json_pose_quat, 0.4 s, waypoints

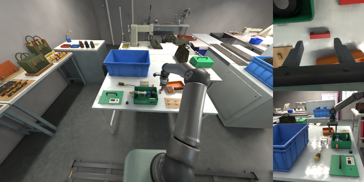R 676 -81 70, 0 0 -100, 100 -2 0, 60. Base. Camera 13 152 703, 69 2 -72, 2 -100 0
{"arm": {"position": [0.676, -0.081, 0.070], "rotation": [0.002, -0.715, -0.699, 0.001], "gripper": 0.060}, "base": [0.000, 0.000, 0.000]}

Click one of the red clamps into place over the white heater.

{"arm": {"position": [0.679, -0.082, 0.016], "rotation": [-0.001, -0.715, -0.699, 0.000]}}
